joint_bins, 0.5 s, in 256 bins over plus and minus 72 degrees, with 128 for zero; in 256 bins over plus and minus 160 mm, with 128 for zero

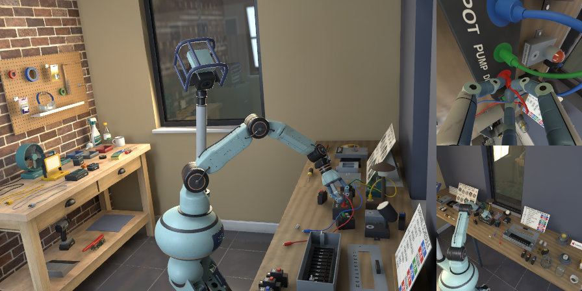R joints -30 45 77 -52 47 99, 630 220 94, 49 -33 -81, 67 -45 59, 10, tips 0 -16 147, 9 7 144, -9 6 144. Torso joints 290. Base. Camera 749 -1683 908, -34 90 -26, 94 33 -10

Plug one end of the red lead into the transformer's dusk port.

130 130 124 138 127 119 0 128 128 128 130 129 129 128 128 128 128 128 128 128
